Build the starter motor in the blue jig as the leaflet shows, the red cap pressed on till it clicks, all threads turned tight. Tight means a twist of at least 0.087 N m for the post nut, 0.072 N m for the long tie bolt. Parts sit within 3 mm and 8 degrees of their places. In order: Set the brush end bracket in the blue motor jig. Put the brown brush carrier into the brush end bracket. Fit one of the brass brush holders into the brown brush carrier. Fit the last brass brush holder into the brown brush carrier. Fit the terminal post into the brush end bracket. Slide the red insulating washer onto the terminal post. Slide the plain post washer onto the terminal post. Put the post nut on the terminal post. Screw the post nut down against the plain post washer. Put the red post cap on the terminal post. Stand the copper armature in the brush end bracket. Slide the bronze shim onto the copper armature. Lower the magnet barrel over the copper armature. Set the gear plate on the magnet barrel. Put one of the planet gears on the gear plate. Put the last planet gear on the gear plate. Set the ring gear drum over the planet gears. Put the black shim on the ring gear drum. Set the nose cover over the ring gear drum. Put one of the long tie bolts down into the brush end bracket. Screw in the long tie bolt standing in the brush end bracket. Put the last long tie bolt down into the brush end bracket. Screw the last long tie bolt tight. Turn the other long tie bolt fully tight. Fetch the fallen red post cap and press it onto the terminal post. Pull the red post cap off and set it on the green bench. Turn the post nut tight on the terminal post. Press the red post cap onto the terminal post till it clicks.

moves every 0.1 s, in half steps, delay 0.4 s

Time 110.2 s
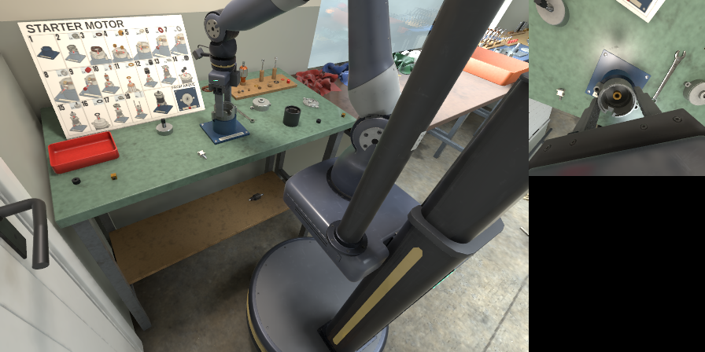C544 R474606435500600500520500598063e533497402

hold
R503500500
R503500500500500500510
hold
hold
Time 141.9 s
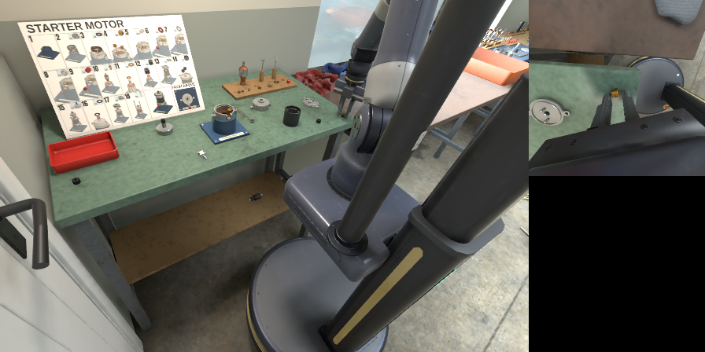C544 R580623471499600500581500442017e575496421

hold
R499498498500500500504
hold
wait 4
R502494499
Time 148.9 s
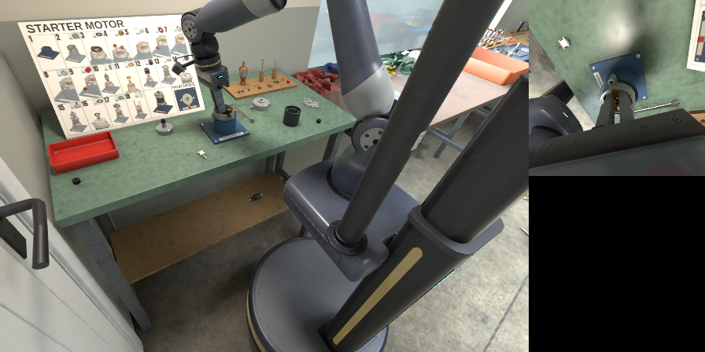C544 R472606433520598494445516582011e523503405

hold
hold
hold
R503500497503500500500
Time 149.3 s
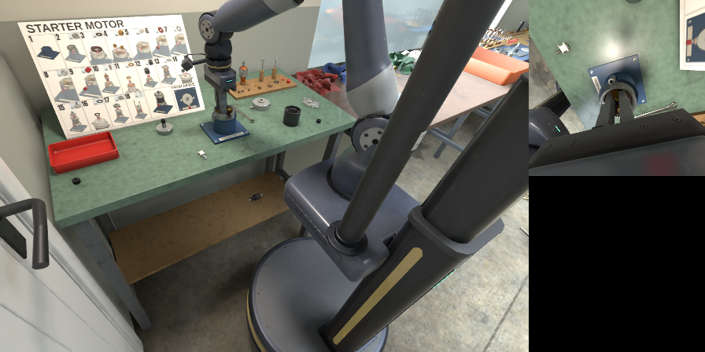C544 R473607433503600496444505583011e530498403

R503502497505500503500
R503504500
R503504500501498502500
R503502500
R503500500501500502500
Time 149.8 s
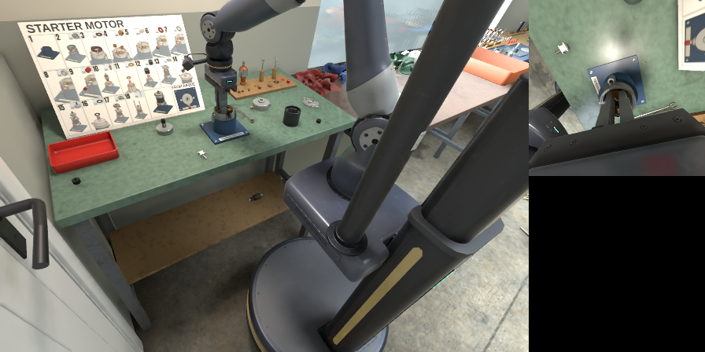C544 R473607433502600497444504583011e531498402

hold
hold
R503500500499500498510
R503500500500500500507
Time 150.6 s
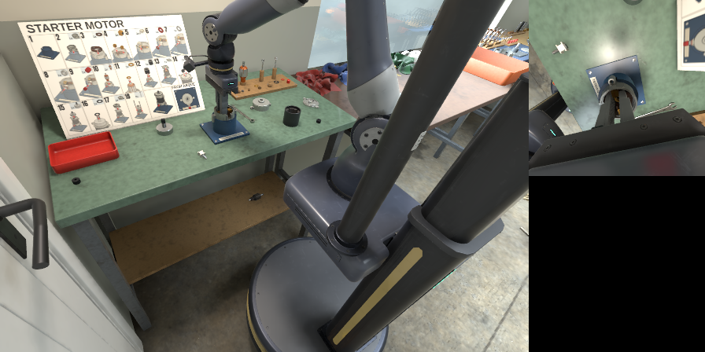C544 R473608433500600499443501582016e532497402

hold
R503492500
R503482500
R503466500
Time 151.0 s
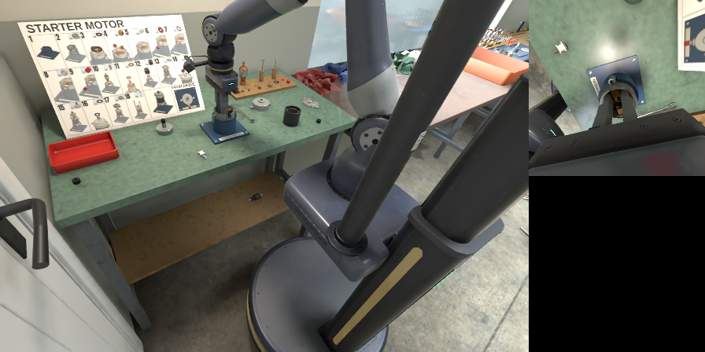C544 R473608433500600499443501582018e532497402

R500452497500504500500
R497450487500514500500
R492460475500526500500
R487480461500546500500
R484500448500562500500
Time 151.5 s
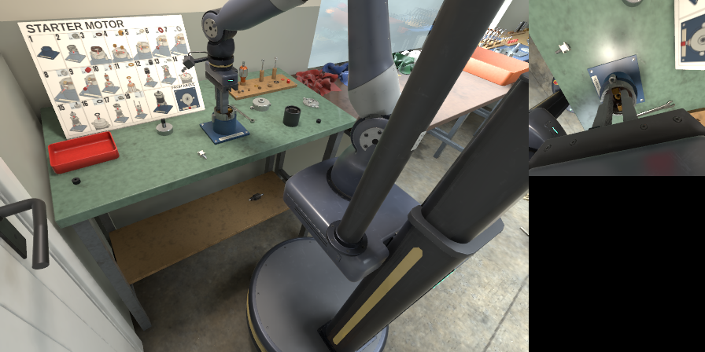C544 R473604433500600499443501582018e534496401

R482520442500572500500
R480532443500576500500
R480538446500576500500
R482540445500576500500
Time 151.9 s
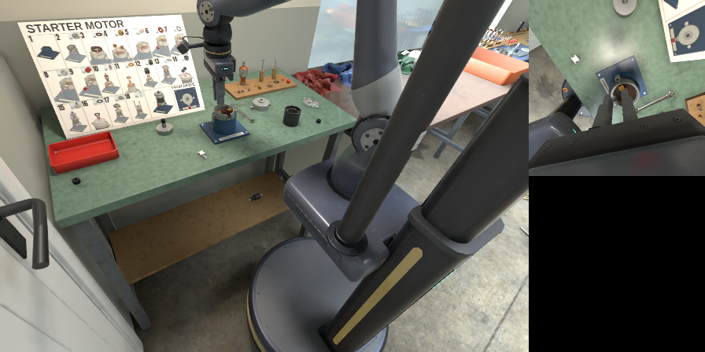C544 R471596428500600499461501592018e537494397

R482542445500578500500
R483540449498576501500
R486538456498564501500
R490536464500550500500
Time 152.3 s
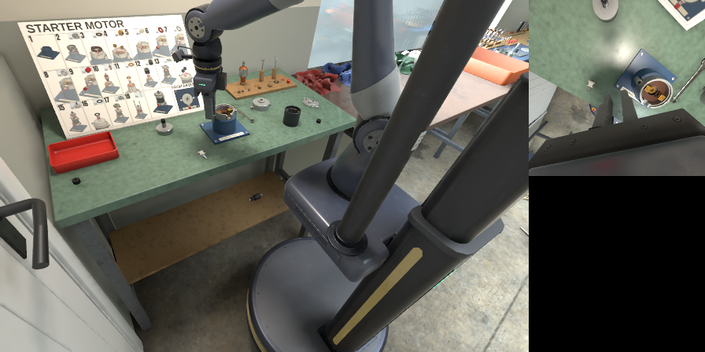C544 R466602416500600500515500599018e532495394

R493526477500532500500
R497516490498516501500
R502506499498506501500
hold
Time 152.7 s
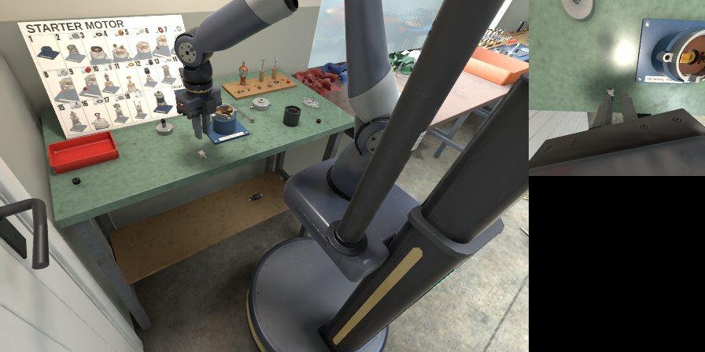C544 R463612405500600499564500576018e526498391

hold
hold
hold
R502500499500486500500
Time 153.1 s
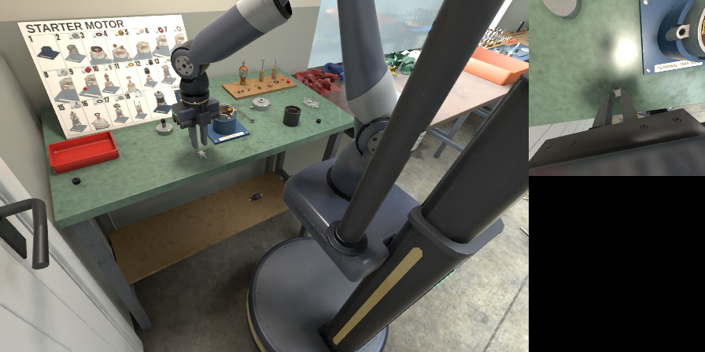C544 R461616401500600499576500565018e523500390

R502500499500468500500
R503500500500444500500
R504500499500422500500
R504500499500410500500
R504500499498404501500
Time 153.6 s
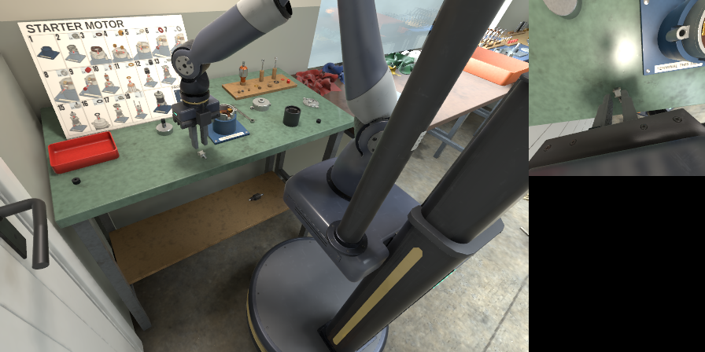C544 R461616401500600499573500568018e523500390

R504502499498400501500
R504502499501400502500
R505500496501400502500
R505500496498402501500
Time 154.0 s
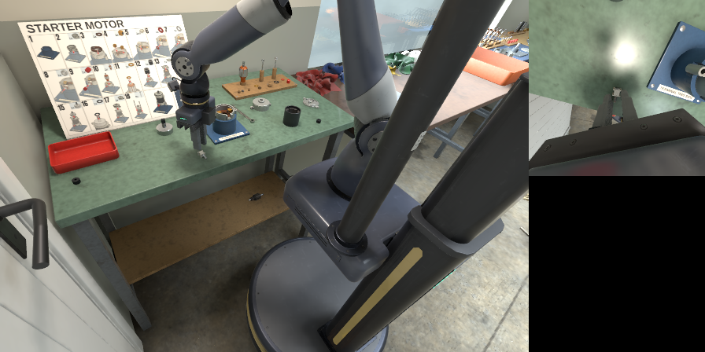C544 R462616401501600499528500596018e523500390

R504500499500400500500
R504502499500402500500
R503502497500400500500
R504500499500402500500
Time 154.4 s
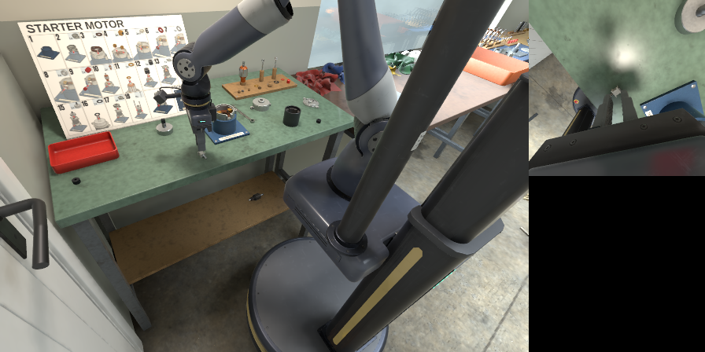C544 R462617401500600500455500589018e523500390

R504500499500398500500
R504500499498402501500
R505502496498404501500
R504500499500412500500
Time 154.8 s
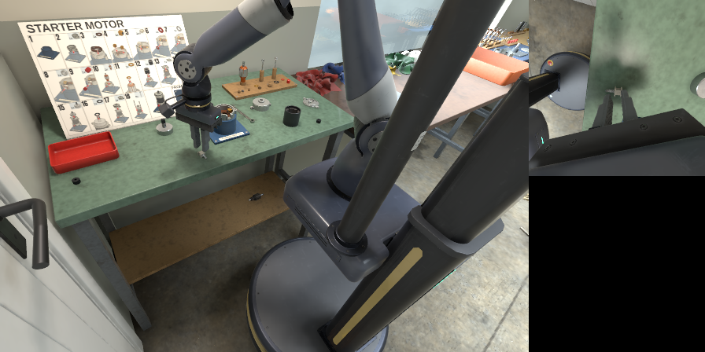C544 R463617400500600499407501536018e523500390

R504500499500434500500
R502500499500456500500
R502500499500478500500
hold
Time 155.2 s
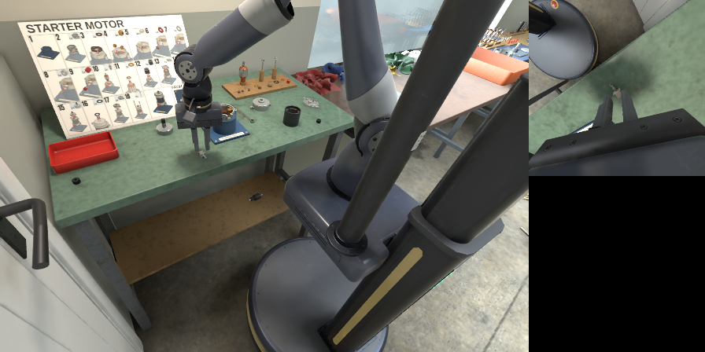C544 R463618400500600499407500463018e523500389

hold
hold
hold
R506502498
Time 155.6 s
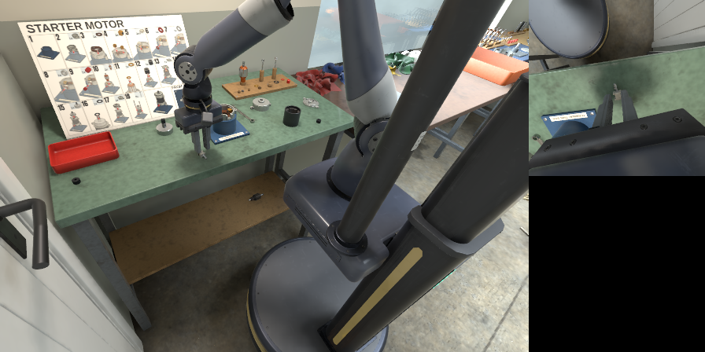C544 R463618399501600499426500433018e523500389

R508506493500504503500
R509514489500506503500
R512522487500504500500
R509524489
R505520496500502500500
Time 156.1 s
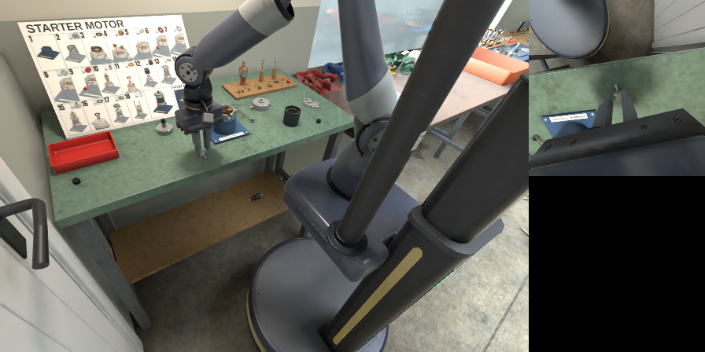C544 R464618399501600499426500433018e523500389

R503512500
R501506502
R501502502
R501502502500500500482
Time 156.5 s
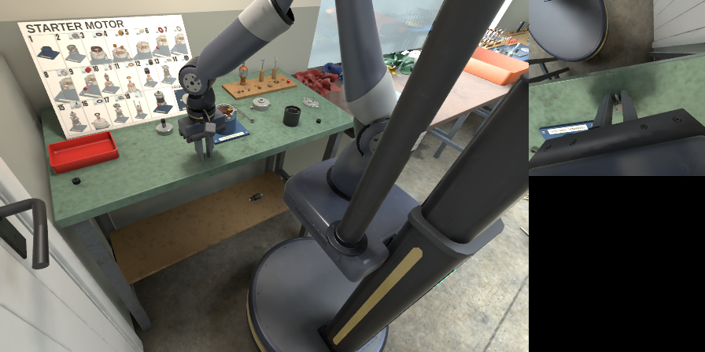C544 R466623397501600499424500435018e521501388

hold
hold
hold
hold
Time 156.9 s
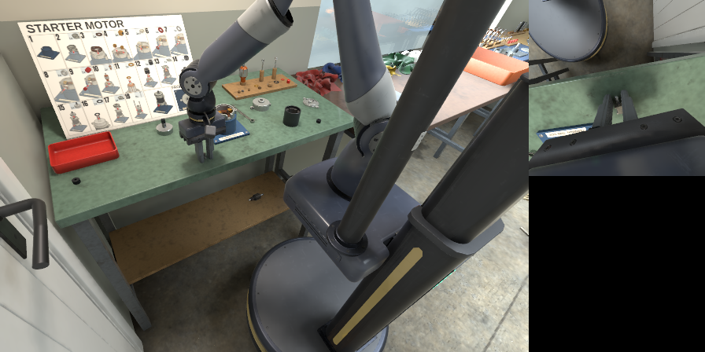C544 R466624397500600499423500436018e520501389

hold
hold
hold
R503496500
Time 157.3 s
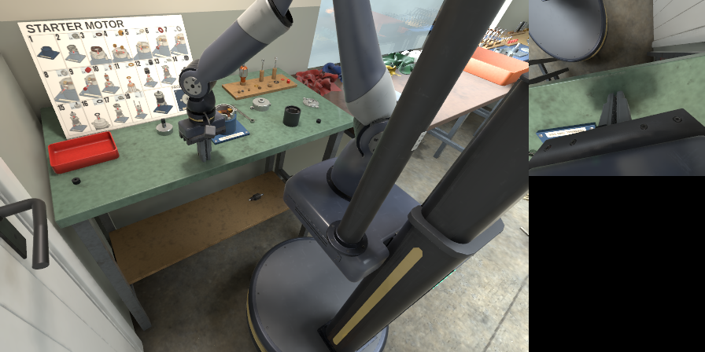C544 R465624397500600499424500436004e520501389

R505486503
R509466513
R515448527500502500500
R528436545500504500500
R539430564500506500500
R545430574500506500500
R546434579500506500500
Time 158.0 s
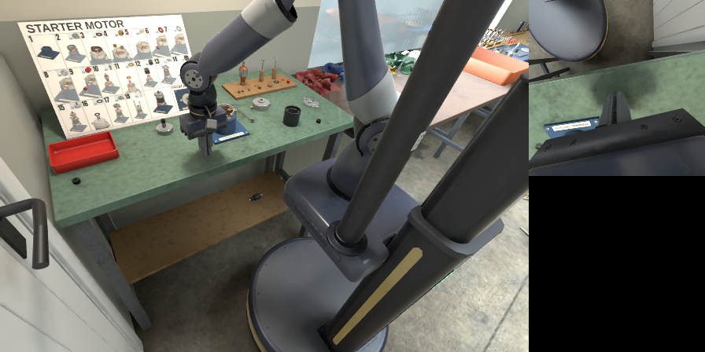C544 R467619399500600499423500436004e523500389

R545454574500508500500
R538478562502508499500
R524498540502506499500
R513506521
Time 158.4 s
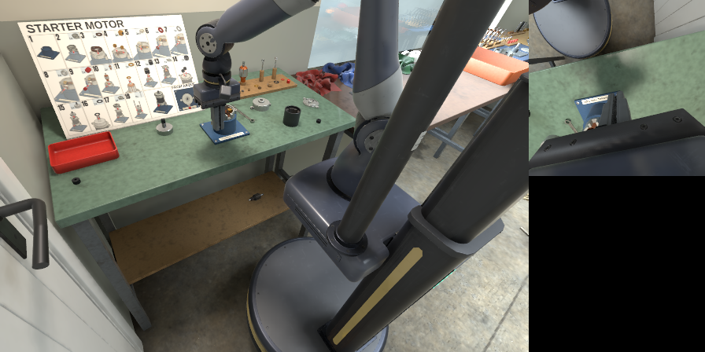C544 R475605413500600499421499439004e536494392

R507506508
hold
hold
hold
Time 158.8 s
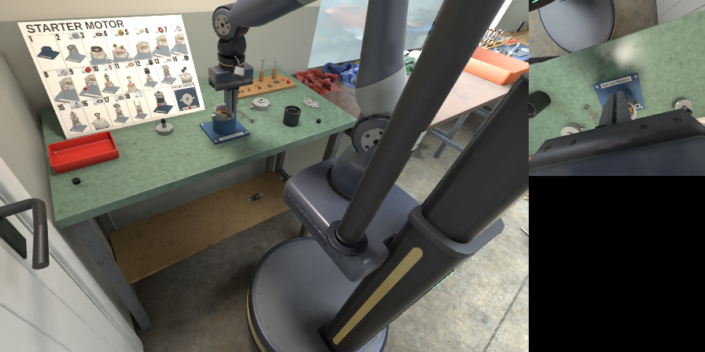C544 R481601424500600499418499443004e542492394

hold
R501500502496500493500
R501502502494498484500
R501506502489498475500
R501506502487498469500
R503506503489498472500
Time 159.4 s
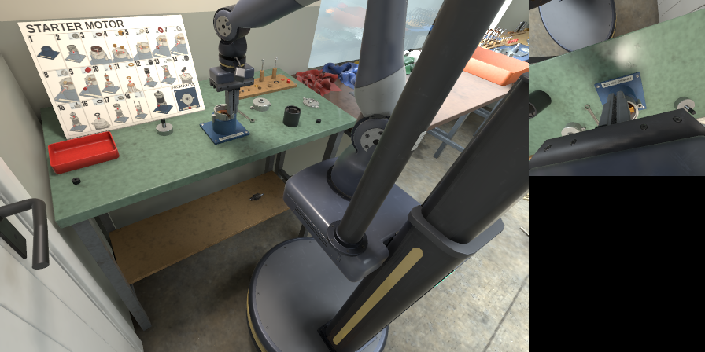C544 R481601425501600499418500443004e542492395

R504504502492498481500
R503500500495498491500
hold
hold
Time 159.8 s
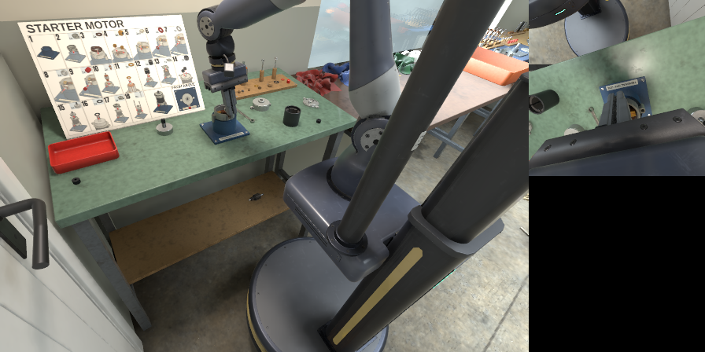C544 R481603425520598491420511441004e533496399

hold
R503500500
hold
hold
hold
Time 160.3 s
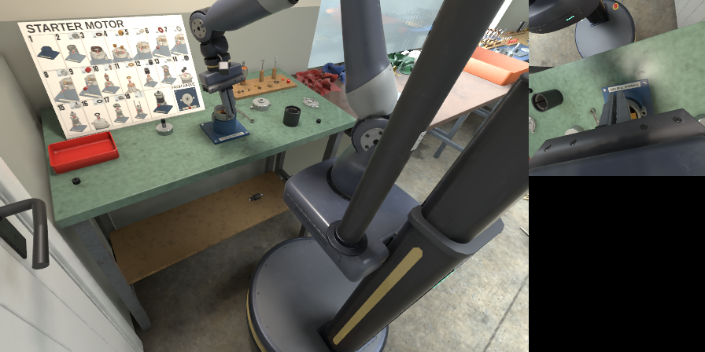C544 R481603425526596489421514440004e529499401

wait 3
R503500500
R503502497500500497500
R503504497
R502504499500500500500
hold
R502498499
R502498496
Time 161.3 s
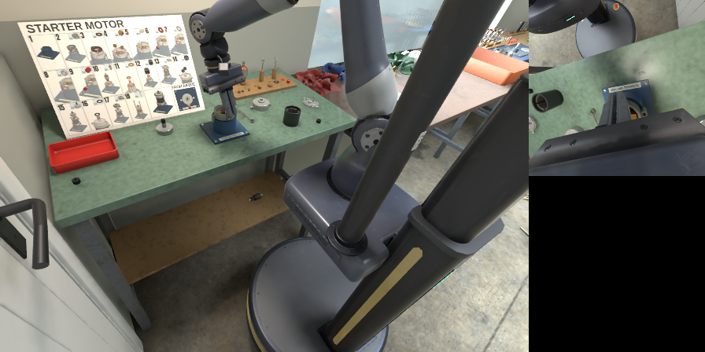C544 R482604425527595489421516440004e528499401

hold
R503500497500502506500
R503502497498502510500
R503502497499502514500
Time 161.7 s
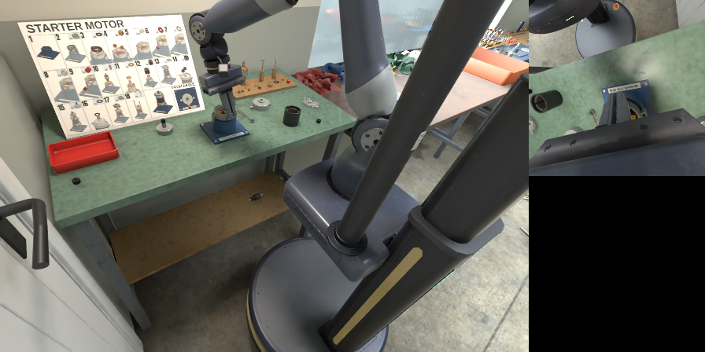C544 R481604425527596489421515440004e528499401

R503504497501504520500
R504504499504504523500
R504504499505502522500
R504504499509500516500
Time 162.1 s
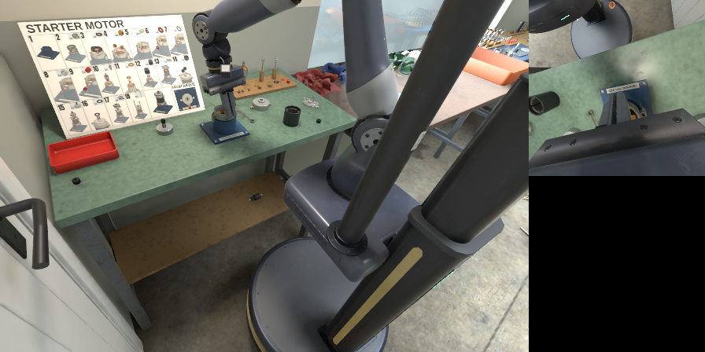C544 R481605424522597488420511441004e529498401

R503502500512500511500
hold
hold
hold
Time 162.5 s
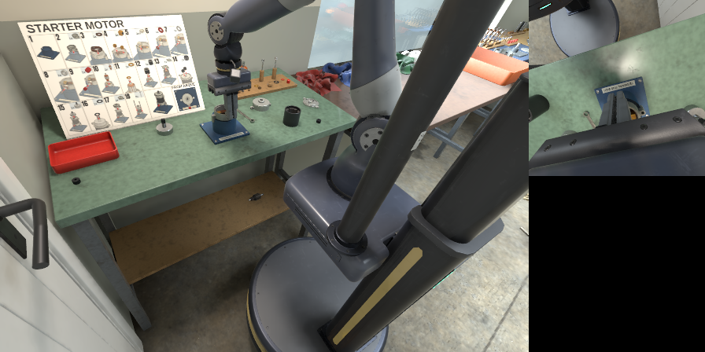C544 R481606424506599492418500443004e536495399

R503494500503500503500
R503488500
R503484500504500502500
R501486502504500502500
R501490502
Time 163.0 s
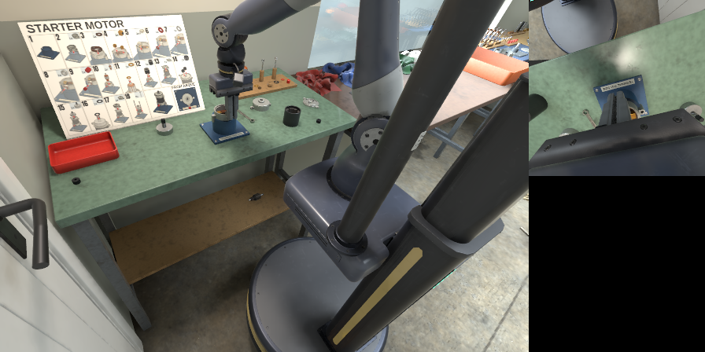C544 R481606424503600496418500443004e538493397

hold
hold
hold
R500500500498500494500
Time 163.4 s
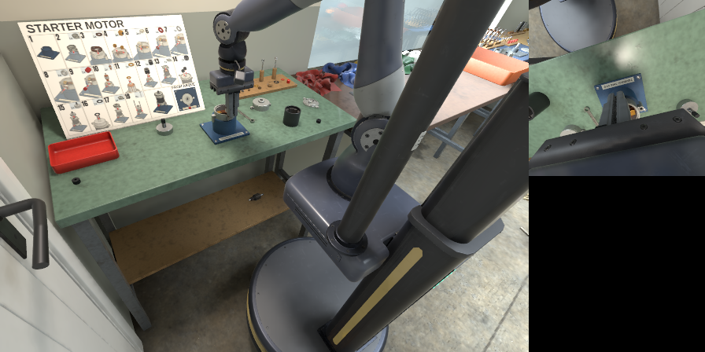C544 R482603424501600499418500443004e541492395

R501500502495498485500
R501500502489498475500
R501500502487498469500
R501500502489498472500
R501500502492498481500
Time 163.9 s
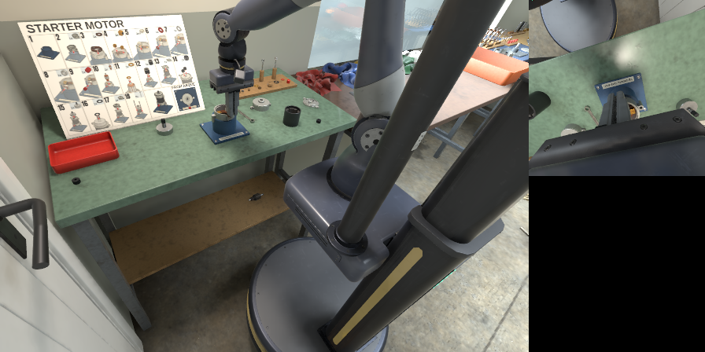C544 R482603425502600498418501443004e540492396

R503500500495498491500
hold
R503498500
hold
